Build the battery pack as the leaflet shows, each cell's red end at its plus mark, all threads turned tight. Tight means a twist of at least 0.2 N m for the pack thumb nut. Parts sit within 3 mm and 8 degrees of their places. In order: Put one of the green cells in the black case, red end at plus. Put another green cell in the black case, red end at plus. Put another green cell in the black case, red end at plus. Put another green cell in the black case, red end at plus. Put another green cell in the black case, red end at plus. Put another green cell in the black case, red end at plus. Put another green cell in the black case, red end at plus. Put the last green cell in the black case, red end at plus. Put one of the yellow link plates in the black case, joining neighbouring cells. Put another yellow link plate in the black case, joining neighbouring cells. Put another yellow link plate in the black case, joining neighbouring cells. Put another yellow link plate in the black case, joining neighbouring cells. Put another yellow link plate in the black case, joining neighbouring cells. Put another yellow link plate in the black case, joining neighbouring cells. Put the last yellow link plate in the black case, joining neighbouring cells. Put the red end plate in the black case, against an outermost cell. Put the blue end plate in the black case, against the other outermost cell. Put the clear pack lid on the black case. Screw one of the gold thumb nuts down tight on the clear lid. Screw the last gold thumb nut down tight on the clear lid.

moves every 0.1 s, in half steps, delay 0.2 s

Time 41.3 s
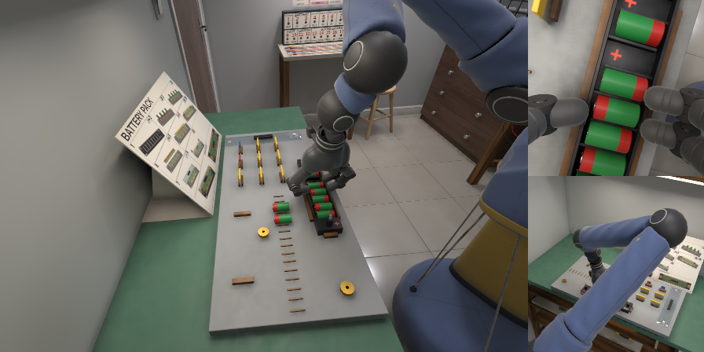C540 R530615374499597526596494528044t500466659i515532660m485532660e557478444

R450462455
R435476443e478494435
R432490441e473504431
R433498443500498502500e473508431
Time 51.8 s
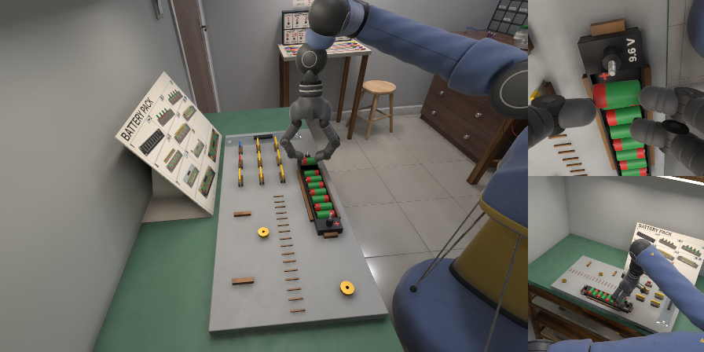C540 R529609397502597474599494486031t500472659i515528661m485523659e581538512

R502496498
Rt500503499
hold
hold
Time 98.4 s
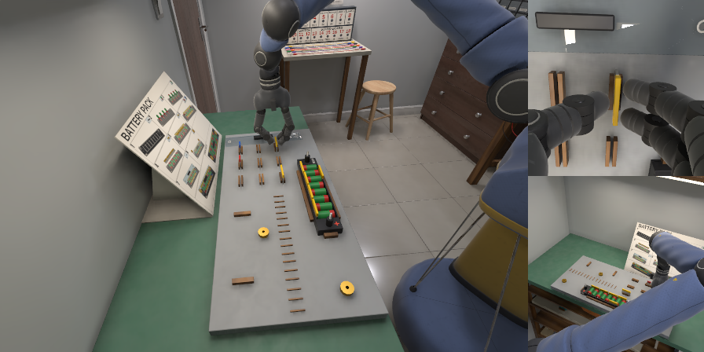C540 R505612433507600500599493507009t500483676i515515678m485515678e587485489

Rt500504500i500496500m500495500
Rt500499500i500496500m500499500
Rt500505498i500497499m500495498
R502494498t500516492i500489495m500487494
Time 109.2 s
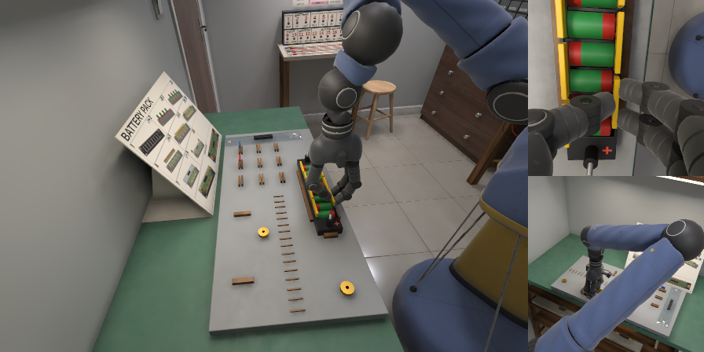C540 R537611363508600499599492506000t500489675i515510678m485510677e563481458

hold
hold
hold
hold
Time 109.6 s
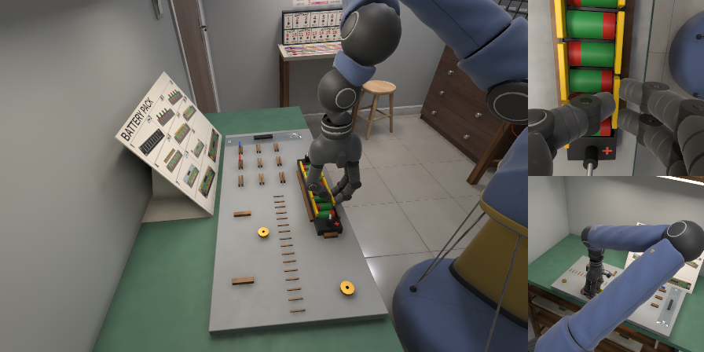C540 R537611363508600500599492506000t500489675i515510678m485510677e563481459

hold
Rt500516493i500486494m500487494
Rt500503499i500497499m500498499
Rt500499500i500501500m500501500
Rt500498500i500503500m500502500
Rt500497500i500503500m500503500
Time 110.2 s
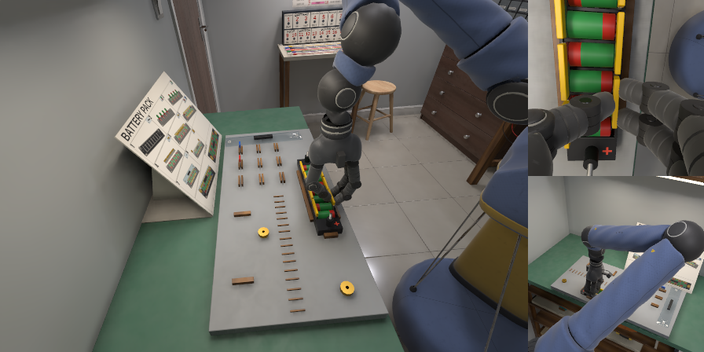C540 R537611363508600500599492506000t500488676i515510678m485511677e563482459

hold
Rt500498500
Rt500498500
R500488502
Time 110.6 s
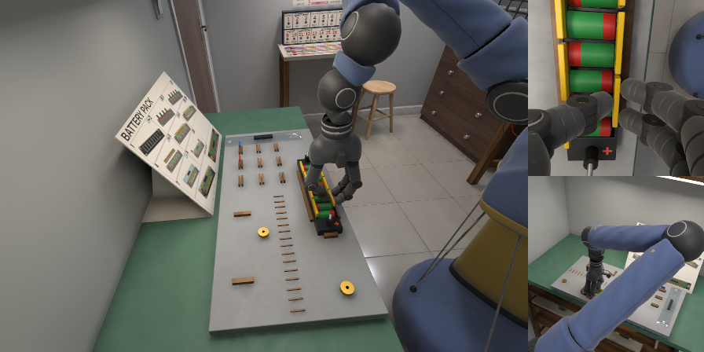C540 R537611363508600500599492506006t500485676i515514678m485514678e563481459

R491468509
R476458522i500502500m500501500
R448470541t500499500
R426486559t500499501i500502500m500502500e505520529
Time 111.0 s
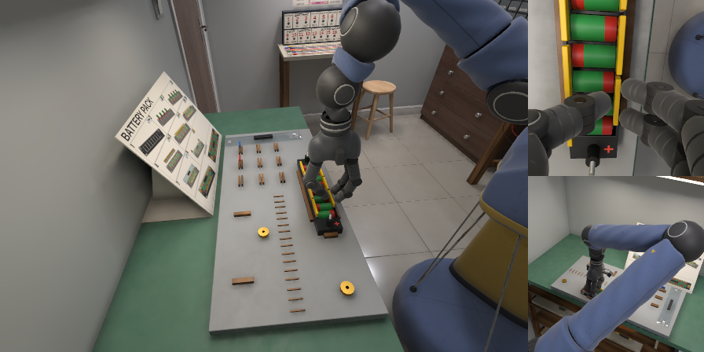C540 R536607364508600499599492506008t500484676i515514678m485514678e566480462

R417496566502500502500e501524526
R417498566t500499501i500501500
R417498566
R417498566
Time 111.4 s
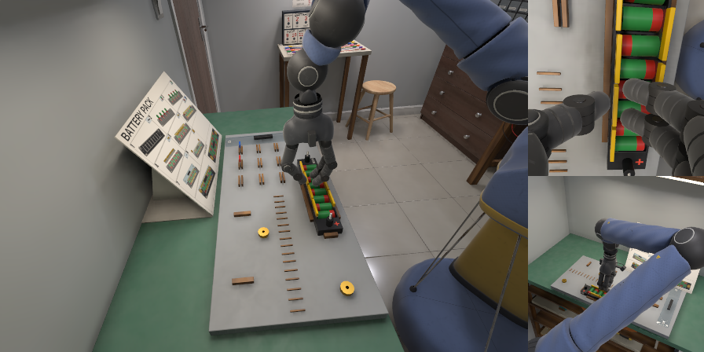C540 R520605377508600499599492507010t500483677i515516678m485516678e567484468

R417498568
R415498566
R415500566504498502500
R417500566
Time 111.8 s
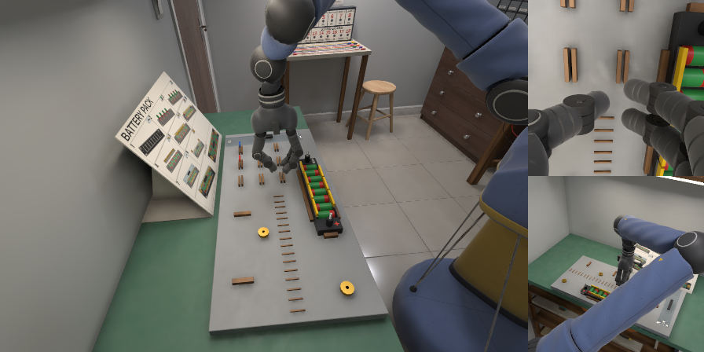C540 R503605389508600499599492507011t500482677i515516678m485516678e567485469

R417498566
R424500561e477514488
R443506547
R465508529
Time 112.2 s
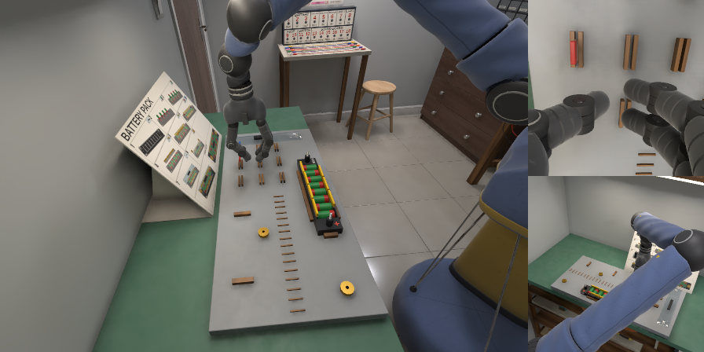C540 R485605403508600500599492507011t500482677i515516678m485516678e564485466

R487504513
R498498502
hold
hold
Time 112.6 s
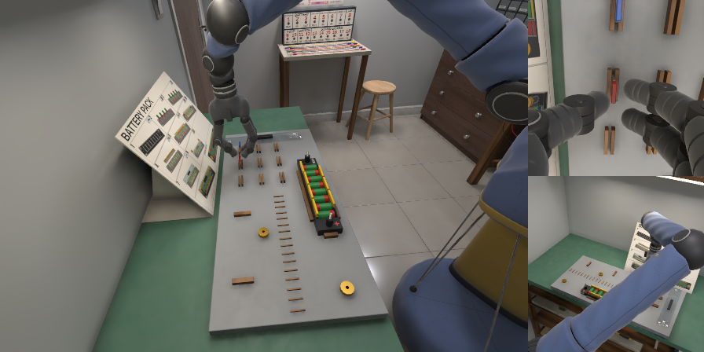C540 R476607411508600500599492507011t500482677i515516678m485516678e562487464

R502508500
R502518502
R500522502
R502518500500500502500t500505500i500495500m500497500
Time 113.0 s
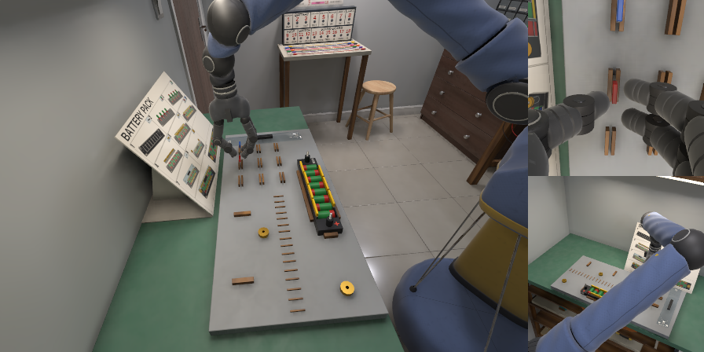C540 R476609410507600501599493507011t500482677i515516678m485516678e561488465

R502510498m500496500
R504502500t500506500i500495500m500496500
Rt500505500i500494500m500496500
Rt500502500i500498500m500496500
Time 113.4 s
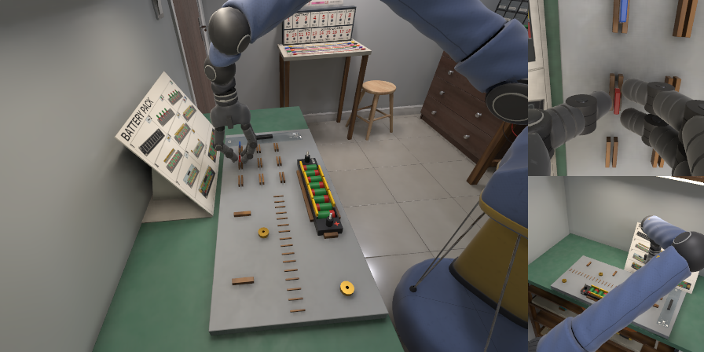C540 R475612411507600501600493507004t500486677i515513678m485514678e560490465

R502498498t500500499i500500499m500499500
Rt500504498i500497498m500499499
Rt500507497i500494498m500497499
Rt500509497i500493498m500495498
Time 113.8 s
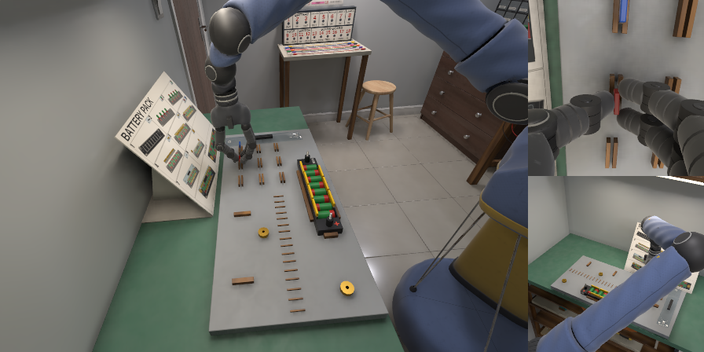C540 R476613411507600501600493507001t500487677i515512679m485512678e560490465

R506480497
R511454493i500493497
R526434479502500500500
R549432457
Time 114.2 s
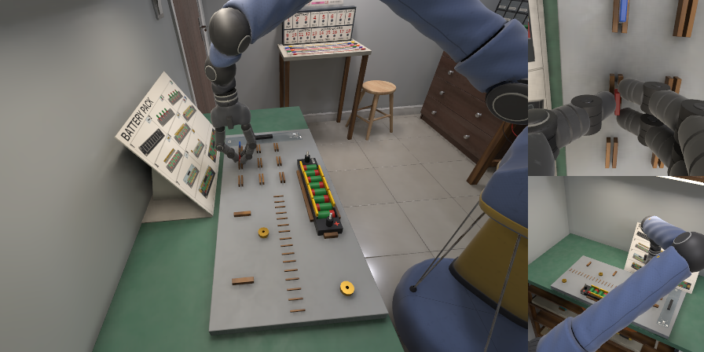C540 R476612411507600501600493507000t500489677i515511678m485512678e561489465

R567444436504500500500
R578466427
R584484422504500498500
R584490422e498492484
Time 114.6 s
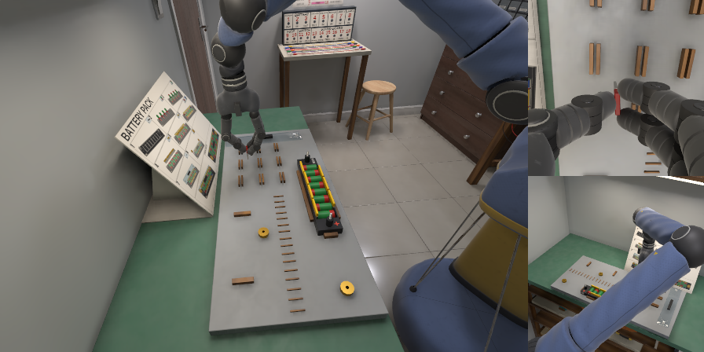C540 R487598400505600503600494507000t500489677i515511678m485512678e567480464

R584492420502500498500e496492481
R586492420502500498500e494488475
R586492420504500498500e493484467
R586492420
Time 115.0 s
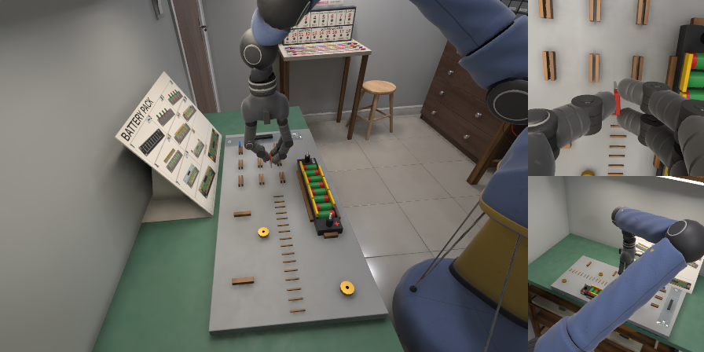C540 R504596384505600506600494507000t500489677i515511678m485512678e568476459

R586494420502500498500
R584492420502500498500
R584502420502500498500
R582516422502500498500e475500451
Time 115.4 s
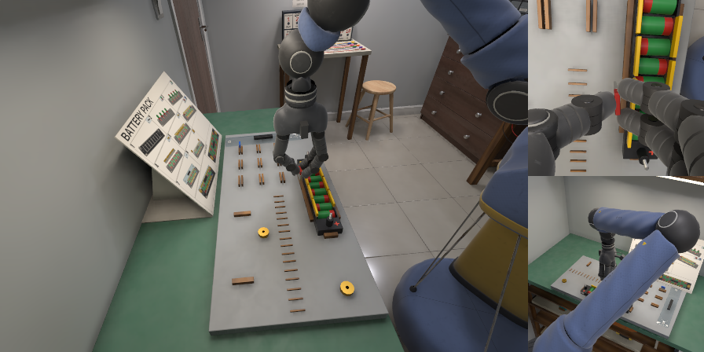C540 R522595367505599509600495507000t500489677i515511678m485512678e567471450

R567534438m500494497e453534469
R540548464500500498500e447548485
R518544486
hold
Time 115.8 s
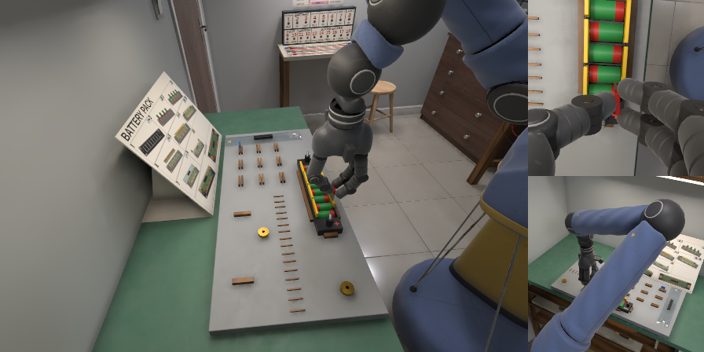C540 R536598354504599512600495507000t500489677i515511678m485512678e563471442

hold
hold
R502500500t500505498i500497499m500496499
hold
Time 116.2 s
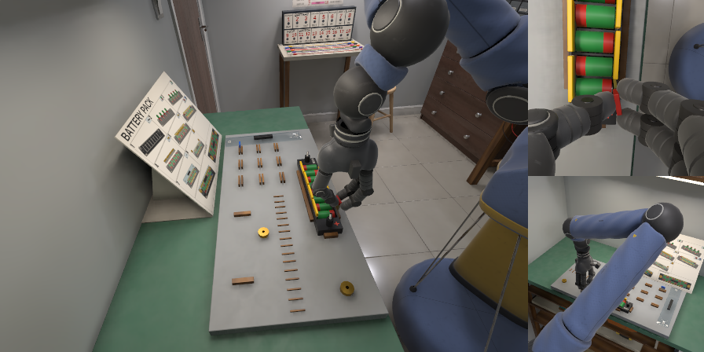C540 R538604352505599512600494507000t500490677i515510678m485512677e559475440

R502498498
R502498498498500500500i500496499m500496499
R504496500490504497500i500497499
R504496502484508494500
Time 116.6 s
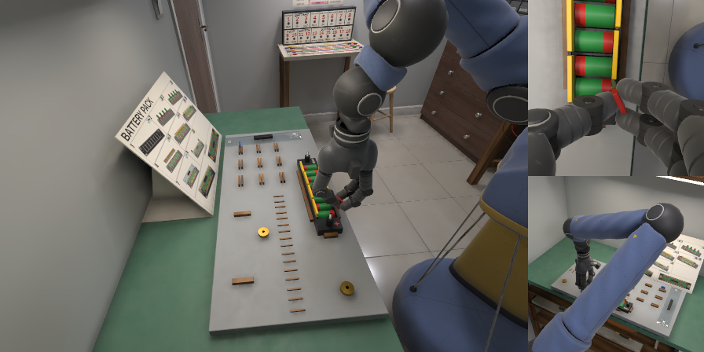C540 R538604352505599511600494507000t500491676i515510678m485511677e559475441

R504504502488506495500m500497499
R504510500i500496499
R502514496
R502514498
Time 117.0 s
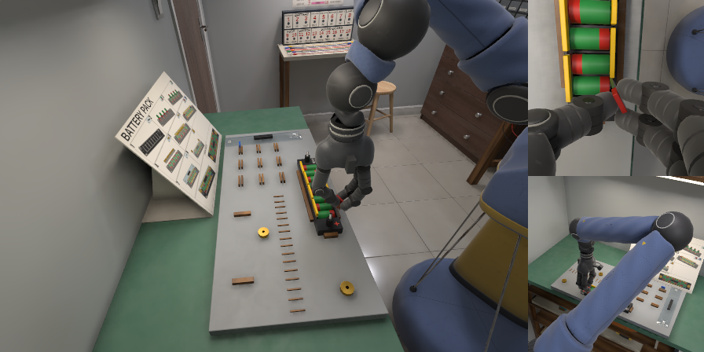C540 R538605352509600503600491504000t500491676i515510678m485509677e558480449

R502510500
R502508500t500503499i500496499
R502504498
R502500496498500502500i500495498
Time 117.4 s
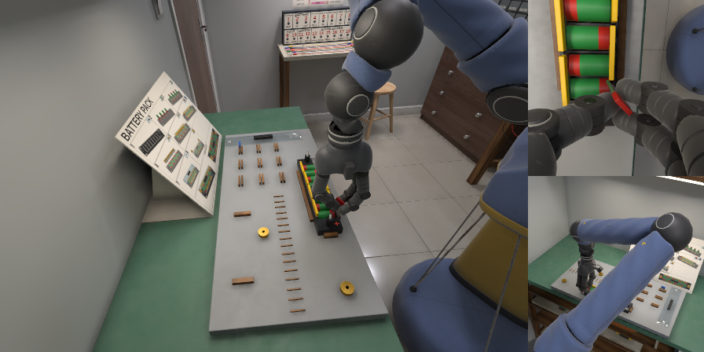C540 R538608352509600503600491503000t500492675i515509678m485508677e557481448

R502500500492500501500
R504504504486500499500t500503499
R503506508484500498500m500499500
R501504506488500499500i500495498
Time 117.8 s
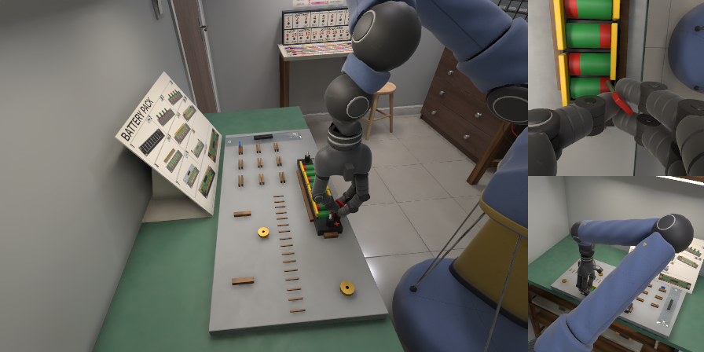C540 R538609352509600501600491504000t500493675i515509678m485508677e557483451

hold
Rt500504499i500494498m500498499
hold
hold
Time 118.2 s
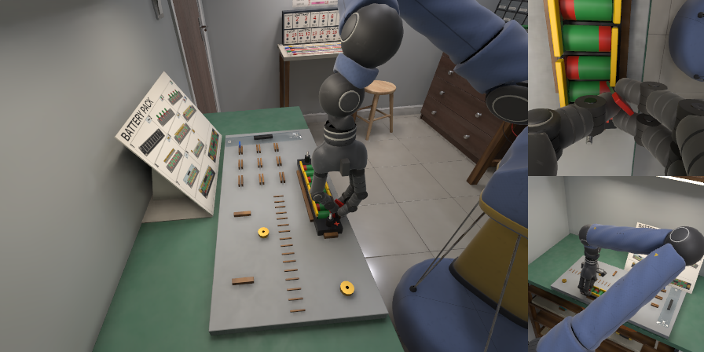C540 R538610353510599493599490504000t500493675i515508678m485508677e557489459

Rt500504498i500493497m500497499
hold
hold
hold
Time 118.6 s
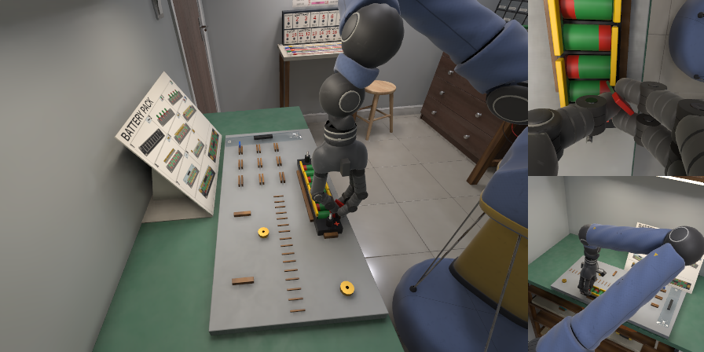C540 R538610353510599493599491504000t500493676i515508678m485507677e557489459

hold
R504486500
R504472500
R502464498e507498511
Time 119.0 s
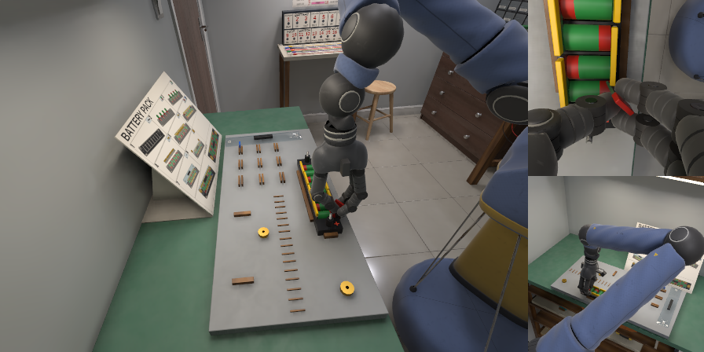C540 R538610353510599493599491504000t500493676i515508678m485507676e557489459

R502468498
R502480500
hold
hold
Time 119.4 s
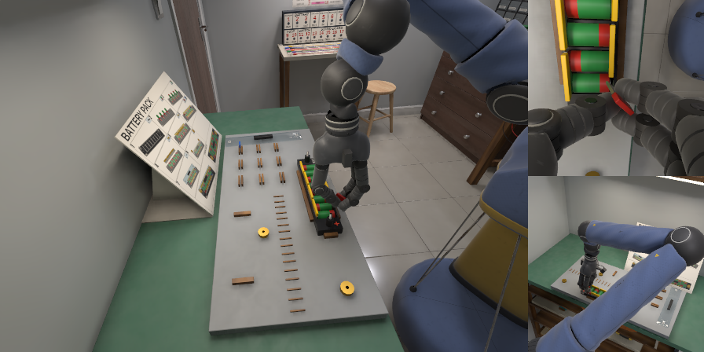C540 R538604353510599492599491504000t500493676i515508678m485507676e559487461

hold
R495484506500502500500
R482474514498506500500
R459482532498514496500
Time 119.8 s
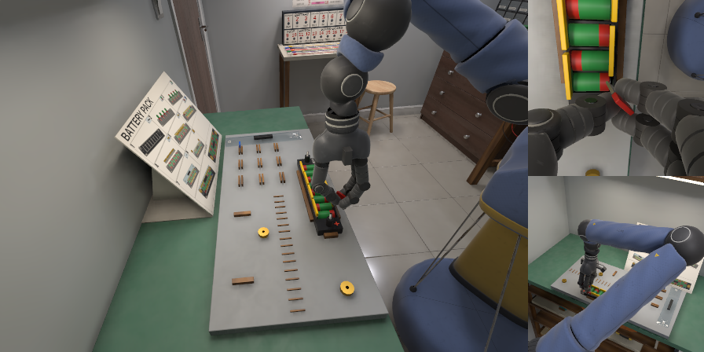C540 R538603353510599493599490504000t500493676i515508678m485507676e560487461

R436500552499520494500
R424508561497524494500
R419508564497526494500e499548546
R419506564497526494500e498546540
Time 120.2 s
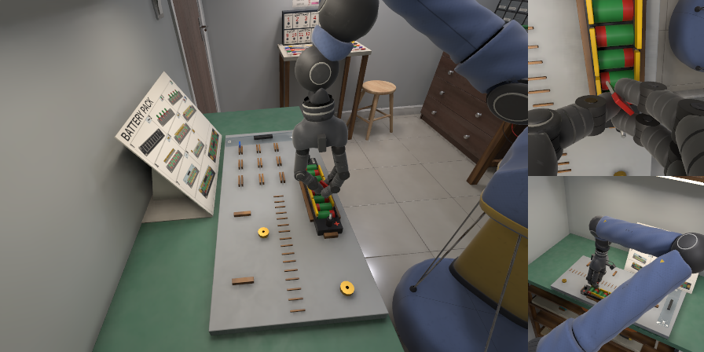C540 R527601361512599490599487493000t500493676i515508678m485507676e561490467

R421508564497524494500e497540532
R421508564498526496500e500530524
R419508564496526496500e507506513
R417506564496526496500e505502509
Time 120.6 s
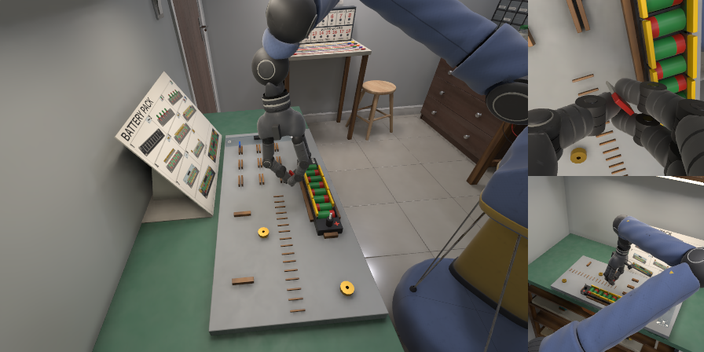C540 R510604375516597483595480475000t500493676i515508678m485507676e562499476

R419504564496524498500
R421508564496524498500
R419508566494526497500
R419506564494526497500
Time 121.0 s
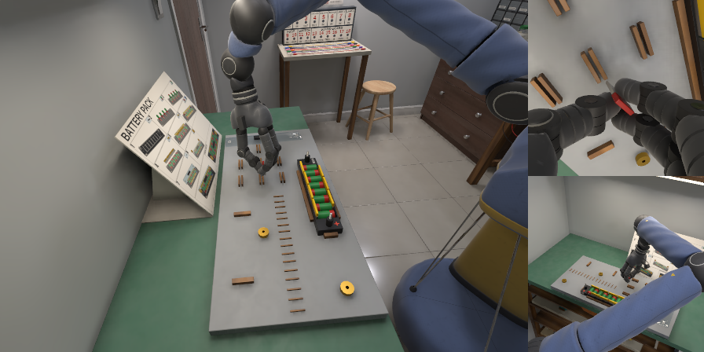C540 R492606388516596477588475459000t500493676i515508678m485507676e562501479

R423506563494524497500
R437504550496520498500
R454502536498516500500
R478498518
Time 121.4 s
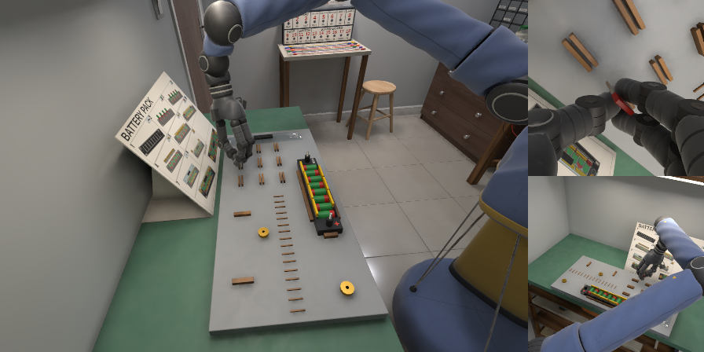C540 R473608403515594469577469444000t500493676i515508678m485507676e560507479

R495498506
hold
hold
R515500514
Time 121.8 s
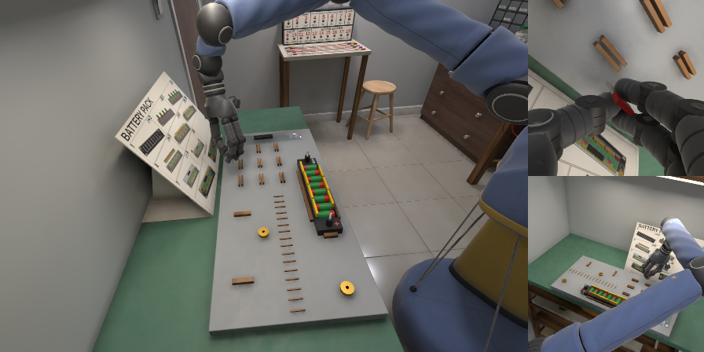C540 R469609406513594468575469441000t500493676i515508678m485507676e560507479

R525504527
R527508529
R520512520
R513508509
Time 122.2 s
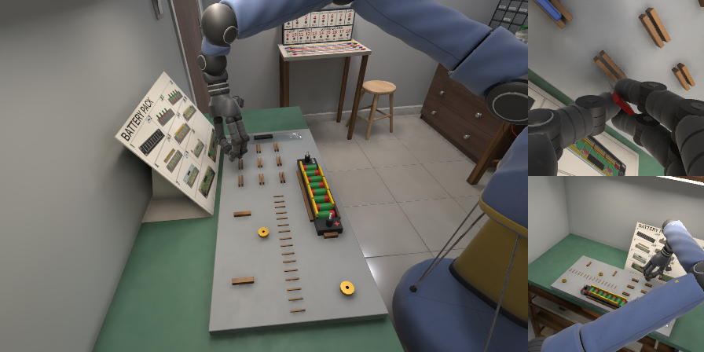C540 R472610409513594468575469441000t500493676i515508678m485507676e562509483

hold
hold
hold
R502496500
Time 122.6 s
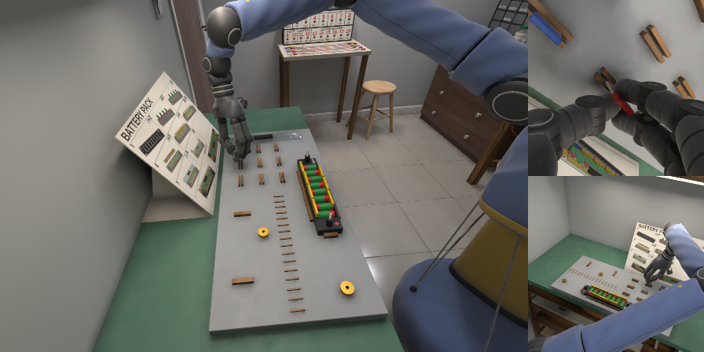C540 R474612411513594468575469441000t500493676i515508678m485507676e563511486

hold
R502496502
hold
Rt500504499i500492497
hold
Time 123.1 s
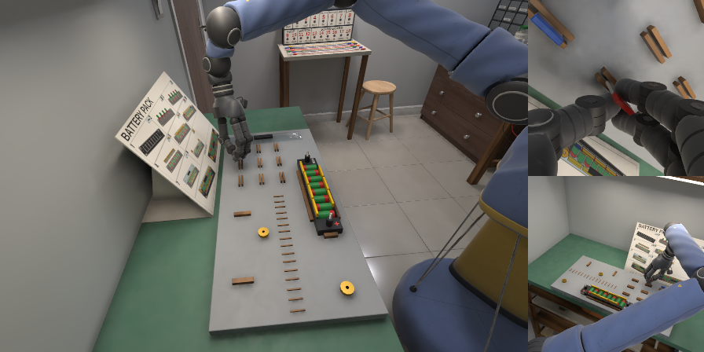C540 R474612412513594468575469441000t500493676i515508678m485507676e563511486

hold
R504500498500502500500
R504502496
R502504496
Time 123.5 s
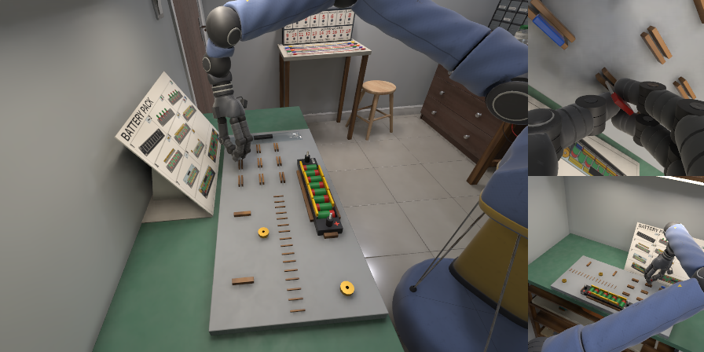C540 R474611412513594468575469441000t500493676i515507678m485507676e563511486

R502504498
hold
hold
hold
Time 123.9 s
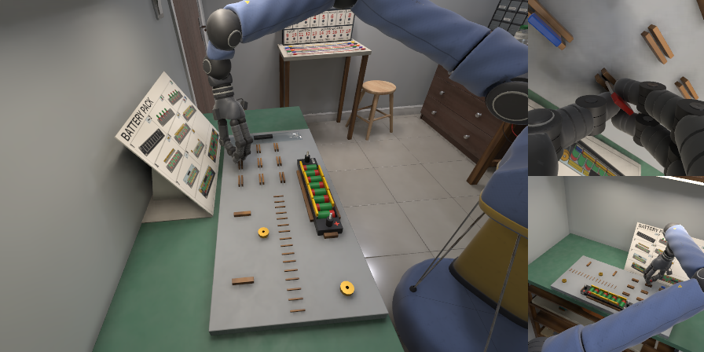C540 R474613411513594468574469441000t500493676i515507678m485507676e563512486

hold
hold
R504496498
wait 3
R502500498500502500500
R502502498500504500500e494518503
R504504498e494518503
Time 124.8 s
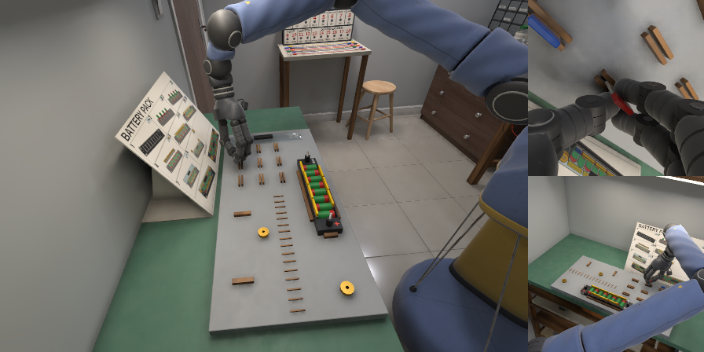C540 R474613411513594468574469441000t500493676i515507678m485507676e563512487

R504504500
hold
hold
Rt500502499i500496498m500499499
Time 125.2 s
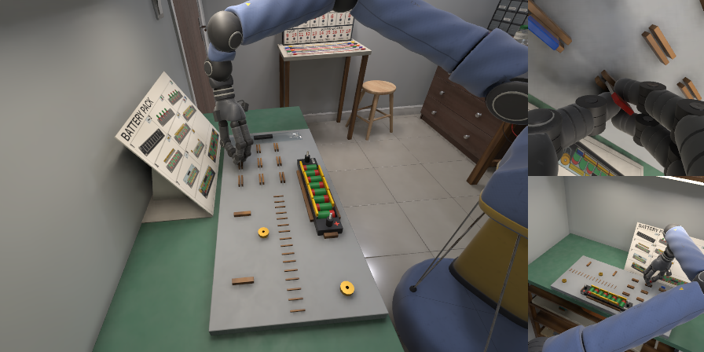C540 R474614411512594468573469439000t500493676i515507678m485507676e563514488

Rt500499500i500499500m500499500
Rt500498500i500501500m500502500
Rt500497500i500503500m500503500
Rt500495501i500504500m500504500
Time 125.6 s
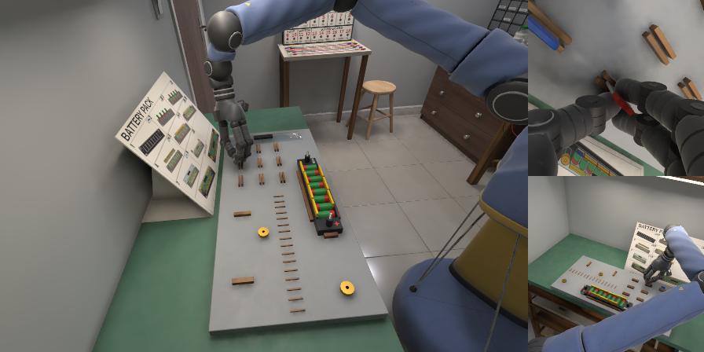C540 R474614411512594468573469439000t500493676i515508678m485507677e563514487

Rt500489501i500508500m500509501
Rt500485501i500510499
Rt500483502i500507500
Rt500489502i500503500m500503501
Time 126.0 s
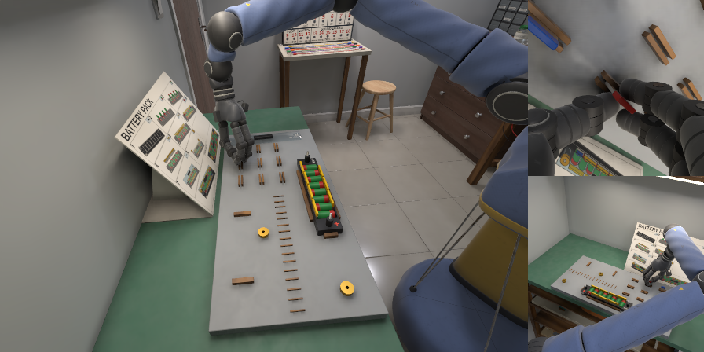C540 R474614411513594468573469439001t500490674i515514678m485513677e563514487

Rt500499501
Rt500503500m500502500
Rm500501500
R504488498
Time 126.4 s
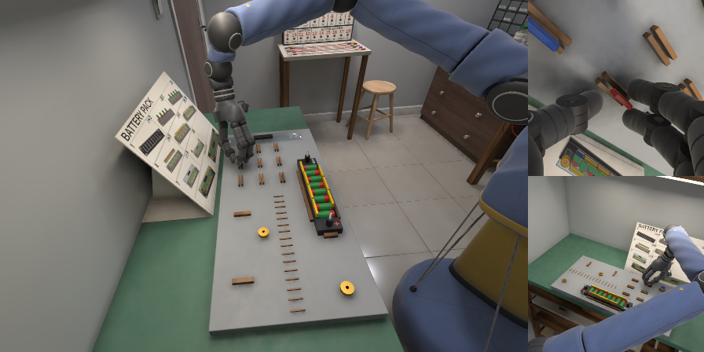C540 R474615411513594468573469439018t500477677i515519678m485517678e563514488

R504472498
R502466498502492502500t500501500i500499500m500499500
R502474498508480503500t500504499i500497499m500497499
R504484496514464505500t500501500i500499500m500499500
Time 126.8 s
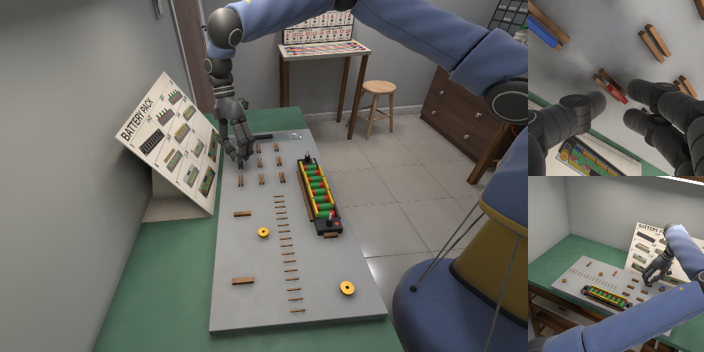C540 R474611411513594468574469440016t500480677i515519678m485518678e563513488

R505488492519446510500t500504499i500497499m500497499
R507486493523432514500t500501500i500499500m500500501
R509484495522428516500t500503499i500497499m500498499
R508488497518436516500t500499501i500501501m500501501
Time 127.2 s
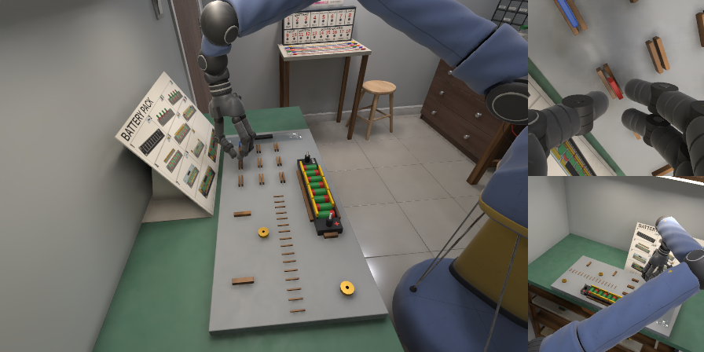C540 R475609410515597482591479464011t500482676i515517678m485516677e561501476

R506490499515450516500i500501501
R506494499509468511500i500501501
R504494498
hold
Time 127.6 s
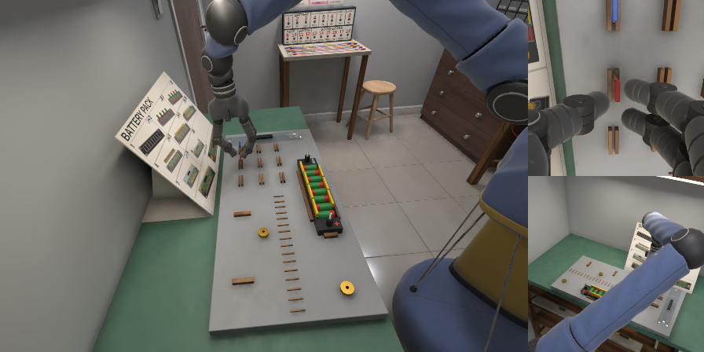C540 R476607411508600500600492504012t500482677i515517678m485517678e562487464

hold
hold
R506506505
R507516509
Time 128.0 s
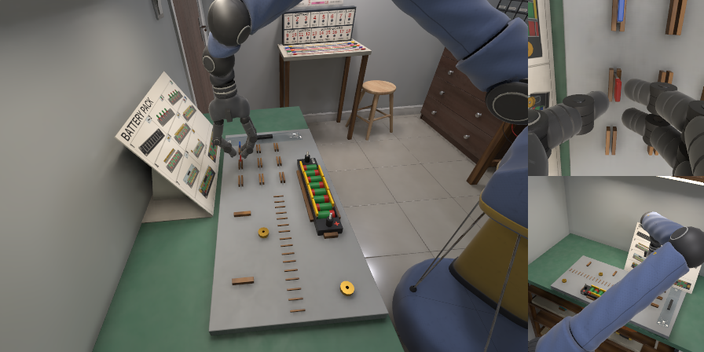C540 R476607410507600501600493507012t500482677i515517678m485517678e562486463

R505522507
R504520500t500505500i500495500m500495500
R502512498
Rt500506500i500494500m500494500
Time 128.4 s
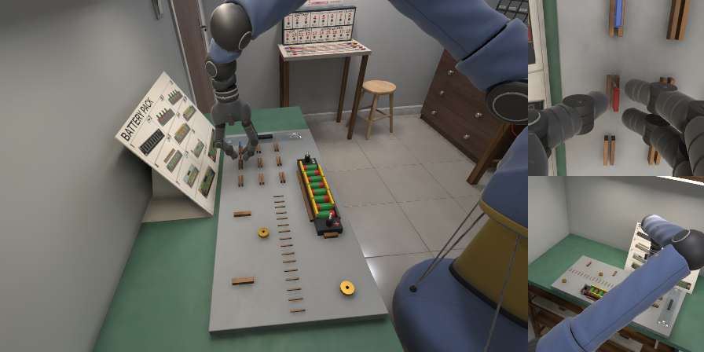C540 R476611412507600501600493507012t500482677i515517678m485517678e562487465

Rt500506500i500494500m500494500
Rt500503500i500494500m500494500
R504498500t500503499i500498499m500498499
Rt500506496i500496497m500496497
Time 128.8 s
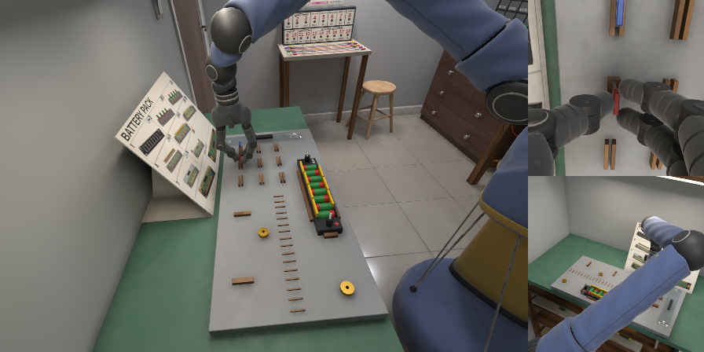C540 R476612411507600501600493507001t500488677i515511679m485511679e561488465

R504494498t500509495i500495496m500495496
R507470495t500508496e502498500
R515442487t500508497i500494498m500494498
R538430466
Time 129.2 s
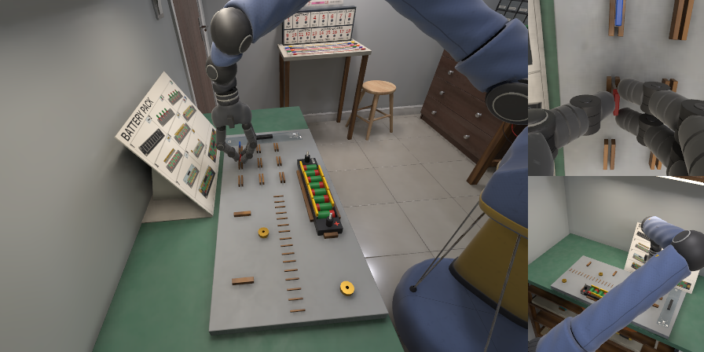C540 R476612411507600501600493507000t500488676i515511678m485511678e561488465

R558434446502500500500
R571454431504500500500
R580476424504500498500
R582486420504500498500
